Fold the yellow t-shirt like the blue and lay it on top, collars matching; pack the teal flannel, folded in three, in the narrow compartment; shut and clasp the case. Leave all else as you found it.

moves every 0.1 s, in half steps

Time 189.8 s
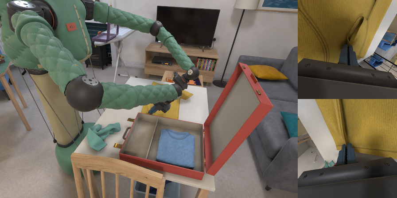C535 R506667444443581513579559481004e448577359 L543668515435574515427433517003e511574602

hold
hold
R502492499500500500513 L500492500500500500513
R504486500 L504484500
R508478499 L510476498
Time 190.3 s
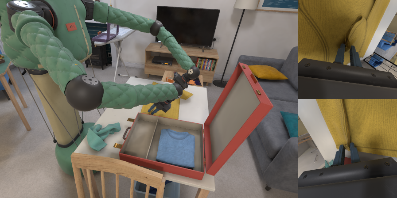C535 R507665444443581514579559481017e448576359 L544666515435574515428433517016e511573602

R512472497 L516474496
R509478496 L510480498
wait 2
L498498501
hold
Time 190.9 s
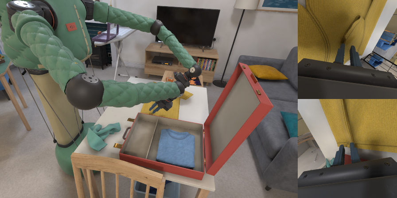C535 R508662443443581514579559481017e448575359 L546663515435574515428433517016e512572601

hold
R499496503
hold
L496496501
hold
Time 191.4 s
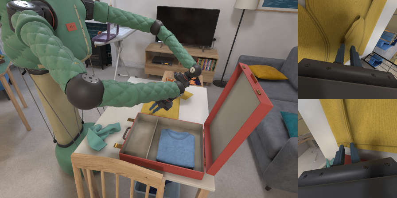C535 R508662444443581513579559481017e448575359 L545663515435574515428433517016e512572602

L498496501
hold
R504492499499500496512 L506494498499500496518
R518486497499500492500 L517488495498500490500e505494481
R533480495497500486500 L532480494496500484500e509484479
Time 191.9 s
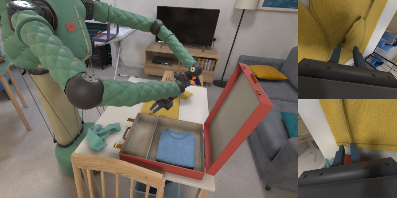C535 R510661443445583513580556481027e449574359 L547662514437577515425436517034e512571602

R541480494496500484500 L541478490494500481500
R549480493494500481500e519484514 L549480489495500476500
R555482493496500478500e522482517 L553484487494500474500
R559486491495500476500 L558486488493500473500
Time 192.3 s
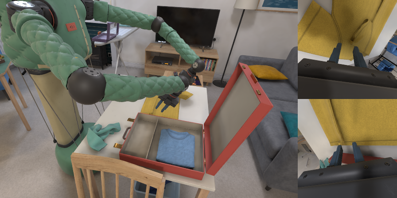C535 R521657442457590510587544479029e451569359 L558659511450586511416449520034e513566601

R561492491495500476500 L559490487494500470500
R563498490495500476500 L559498485494500470500
R561502491495500476500 L559502485493500471500e508502471
R556508490495500476500 L555504487493500473500e505502474
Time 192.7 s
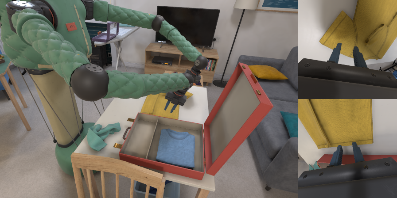C535 R535658439472596507593528478029e453567361 L571659508469595507408469522034e514563600

R552510490496500478500 L551506488494500474500e506506472
R545512493495500483500 L543510489496500478500
R536512494496500484500e518508523 L537510491497500482500
R526508496497500488500 L526506496497500486500
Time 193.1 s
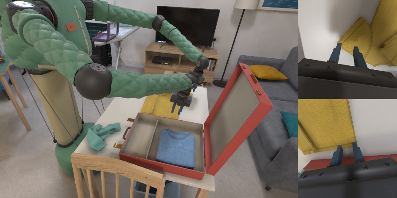C535 R545661437485599503596515477029e455567363 L581661506485599504404484523034e515563598

R512502497
hold
hold
hold
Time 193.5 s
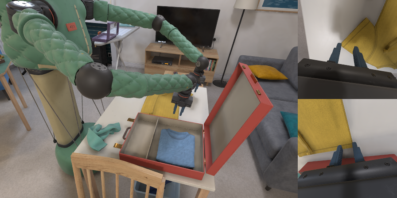C535 R547661437488599503597512477029e455567363 L583662505488599502403488523034e515563598

R497514499 L498514501
R499530496 L501530502499500498500
R499534496 L499534503
R499528496 L499526503501500497500
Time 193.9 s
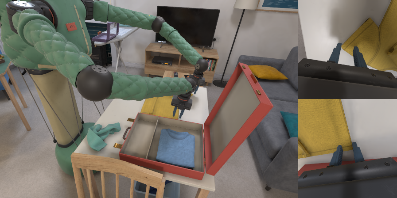C535 R547666436488599503597512477029e455570364 L583667506488599502403488523034e514566597

R497522497 L498520501
R495516498 L498514501499500498500
R497508499 L498508501
R497506499 L498504501
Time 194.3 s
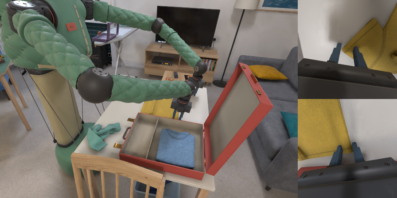C535 R547670436488599503597512477029e455572365 L583670506490599502403490523034e514568597

L498506501
hold
hold
R497506499498500494500 L496504501500500494500
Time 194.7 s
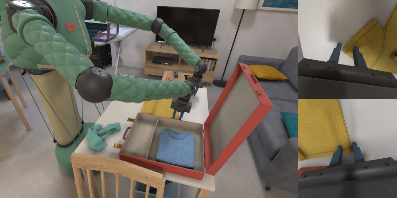C535 R547670436489599503597512477029e455572365 L583670506490599502403490523033e514568596

R497504499497500486500e500500500 L496504501497500488500e501502497
hold
hold
R496502501500500500500 L498500501500500500500
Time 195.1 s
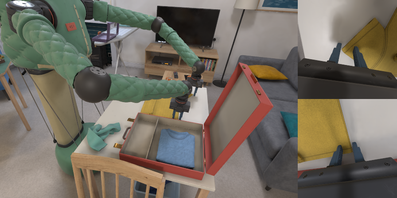C535 R547670436495600501597505477029e454571363 L583671506495600501403495523034e514566599

hold
R496502500500500500494 L496500501500500500494
R492502501 L491500504
R486502503 L486500503
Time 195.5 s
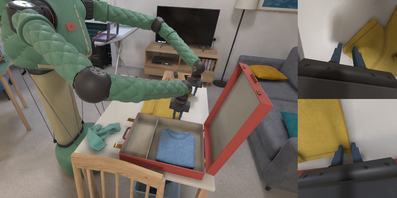C535 R546670436495600501597505477023e454571363 L583671506495600501403495523028e514566599

R484502504500500500494 L484502504499500498494
R486502502 L484502504
R491502499500500500494 L488502503500500500494
R494502500 L493502503
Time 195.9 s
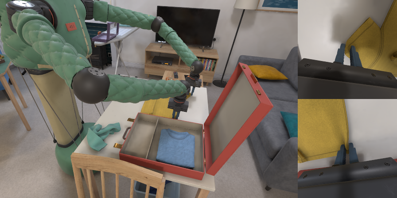C535 R544670436495600501597505477011e453571362 L580670506496600500403496523016e513566601

R496502500499500498497 L494502502500500500495
hold
R498504501500500500497 L496502501500500500497
hold
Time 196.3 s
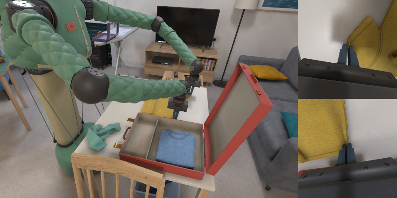C535 R544670436495600501597505477003e453571362 L580670506496600500403496523006e513566602

L498502501502500499497
hold
L498502501500500500500
R497502499500500500504
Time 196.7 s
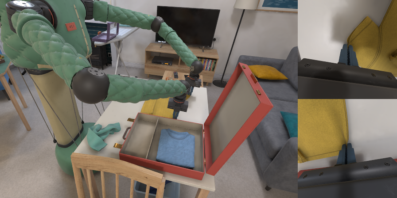C535 R544670436495600501597505477003e453571362 L580670506496600501403496523003e513566601

hold
R496502501499500498500 L496498501499500498504
R494496500498500494500 L491484504500500496500
R492490501499500492500 L483466505499500492500
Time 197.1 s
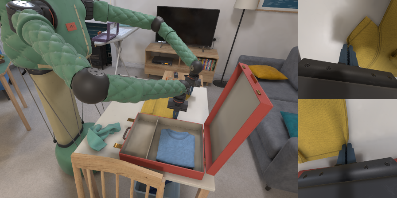C535 R544670436496600501597504478003e452571361 L579670506497600501403497523003e513565603

R490484502498500490500 L477452507498500490500
R486478503498500490500 L473448507497500488500e497476525
R486476503497500488500 L469446508497500488500e498474522
R487478501497500488500 L466446507497500488500
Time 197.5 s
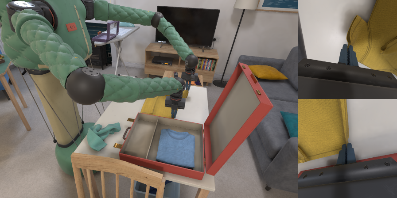C535 R542667437504600499597496478003e449569358 L574659508505600499403506523003e512558612

R486480503497500486500 L463448509497500486500
R484480504497500486500 L456450509497500486500
R482480503497500486500e495492493 L452450510497500486500
R479480502496500484500 L447452513496500484500
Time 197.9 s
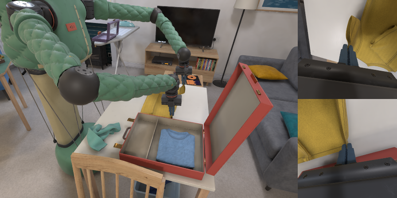C535 R539663437514599497596486478003e446566354 L566649510516599496404516523003e509552622

R478484504496500484500 L441460515496500484500
R478486504496502484500 L441468515496500484500e486488534
R476488505498500484500 L439474514496500484500
R475492503498500484500 L434482513498500484500
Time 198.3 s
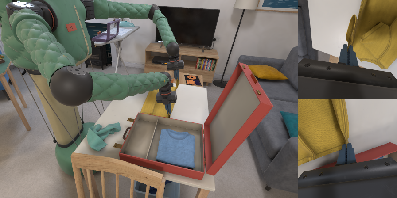C535 R534660438526596494594474478003e442566350 L553642513528596493407529522003e504549632

R475494503496500484500 L434492513498500484500
R476498505495500483500e492506497 L435502515495500483500
R476502505495500483500 L437512515496500484500
R476504505498500484500 L439520516496500484500
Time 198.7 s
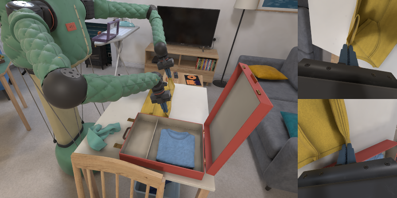C535 R530660439537592491590462479003e439566348 L540642516539592490411540521003e500551640

R478506504498500486500 L442528512498500484500
R482506503496500484500 L446532511498500484500
R482510503496500484500 L452534510496500484500
R482512503497500486500 L454540510496500484500e491540504
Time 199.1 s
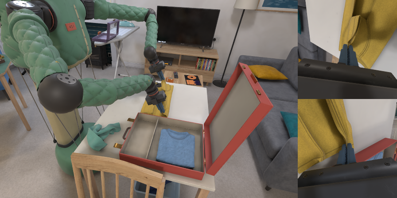C535 R526662440547587489585452480003e436570346 L529649519549586488416551519003e496558644

R484510502497500486500 L459542510497500486500e493538499
R486512503497500486500 L464542508497500486500e493540499
R488512503497500488500 L468542506497500488500e494540496
R490508502497500488500 L472538505497500488500
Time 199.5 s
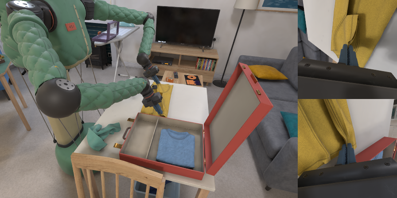C535 R523665441555583487580444481003e434574346 L521658521557581486421559518003e494566645

R490508502498500490500 L476536505497500488500
R492508501499500492500 L483530505498500490500
R496504500500500494500 L490516502
L496504500
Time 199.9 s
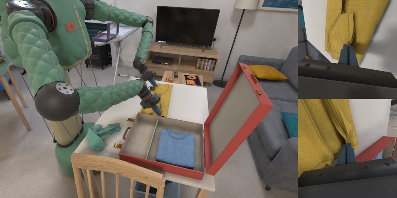C535 R522667441560579486577439482003e432577346 L518665522562577485425564517003e493572645

hold
hold
hold
R497498499499500498500 L498496501499500498500
R492498501497500486500 L496498501499500492500
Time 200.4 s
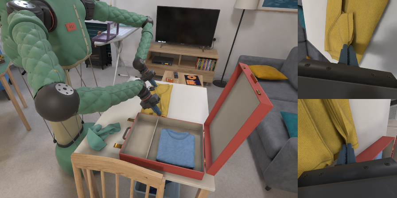C535 R522667441561578486576437482003e432577346 L518665522563576485426565517003e492573645

R486500503495500476500e493524503 L494502500498500486500
R488498503497500482500 L494500500497500488500
R494496500499500492500
L500498500
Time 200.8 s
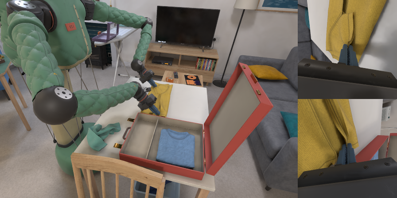C535 R520667441569571484569429484003e430580346 L517665522568572484430570516003e491575645

hold
hold
hold
R496492501500500500513 L494490500500500500513
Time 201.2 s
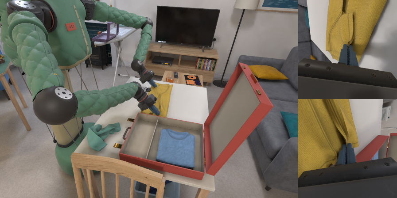C535 R520667441569571484569429484003e430581346 L517666522568572484430570516003e492575645

R492484501 L490484502
R484474502 L484474504
R476468505 L478466504e503482503
R476458505 L474454504
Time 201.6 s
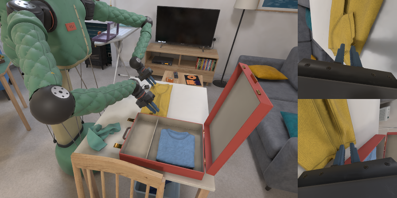C535 R516662442569571484569429484016e429579344 L514660523568572484430570516016e491573647

R482454503 L476448505
R488468503 L484464504
hold
hold
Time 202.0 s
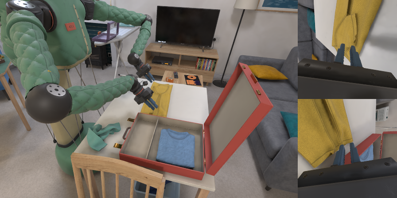C535 R515657443569571484569429484016e428577343 L511654523568572484430570516016e491570649

hold
L497498499
hold
L496496500
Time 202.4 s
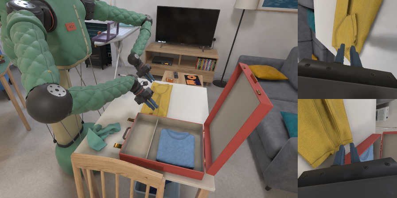C535 R515657443569571484569429484016e428577343 L511654523568572484430570516016e491570649

hold
L497498499
hold
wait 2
R500496500497494503525 L494496491497494503524
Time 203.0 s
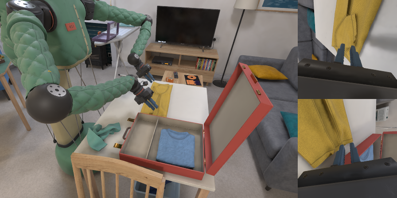C535 R515657443569571484569429484016e428577343 L511654523568572484430569516016e491570648

R503494501495490509500e517478504 L493494483494490507500
R503494501494486513500 L493494477493488509500
R503494501494484513500 L492494475493484509500
R503494501493484514500 L491496473491482510500
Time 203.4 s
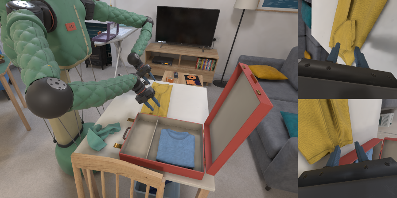C535 R516656443564576488576435495041e430572343 L510654518564576487424565504040e493573644

R504494500491482516500 L492494469489482511500e517514467
R504494500492480518500 L491494467489482511500e519512467
R504494500492478518500 L490494463487480512500e517518463
R505494502490476519500 L486496460486478514500e517522461
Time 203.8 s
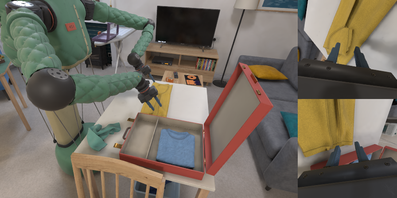C535 R517656443555583492583446511041e433564343 L508653511559580489419558487040e496576637

R505494502490476519500 L487496458487476516500
R505494502489474522500 L488496455487476516500
R506496500489474522500 L488496455486476514500
R506496500490474523500 L487496451484474515500
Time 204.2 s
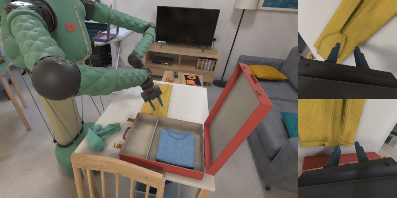C535 R519655443543590495587461531041e437557345 L506653501551586491417546467040e499582629

R506496500490474523500 L485496448485474517500
R507496501488472524500e539462527 L485496448485474517500e511528452
R506498500488472524500 L485498448485472517500e508530451
R506494500493470520500 L487498447488470513500e509534442
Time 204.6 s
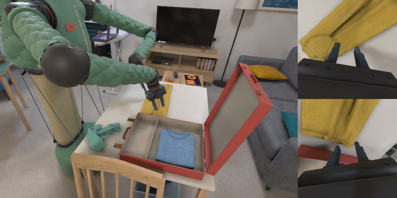C535 R521655443527596495583479551041e444548349 L503653489541591491422531446040e501589619

R506496500499468518500 L486498443492468512500e509538432
R506500498502466516500 L488500442496468510500e510536427
R506498498505466513500 L488502442496468512500
R506500498505466513500 L487504441498468512500
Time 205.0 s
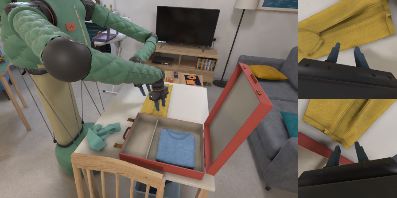C535 R522655442517599503570486571041e445545350 L501654477534594498435522428040e502597604

R506502498505468513500 L488504442497470510500
R506502498505468513500 L489506446497470510500
R504502499505468513500 L490506448497472510500e497530434
R506502500504472511500 L492506447497474508500e496526437
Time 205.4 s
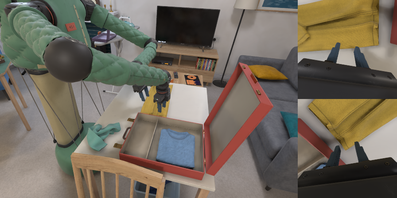C535 R524657441506599509552489585041e446545351 L499655465527596503450517415040e502604589

R506502500504474511500 L491506450497474508500e492528438
R504502499504474511500 L491508452497474508500e489528442
R503502497502476510500 L492506454497476508500
R503502497501478508500 L492506458497480508500
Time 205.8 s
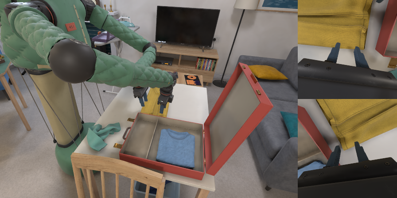C535 R525658440496599512537490593041e448546352 L497657454520598506466513407040e500610577

R504502499503480507500 L493506462498482505500
R502502499503480507500e518516519 L495504465498482505500
R502502499503484507500 L494504470498484505500
R499500503501492504500 L496500484
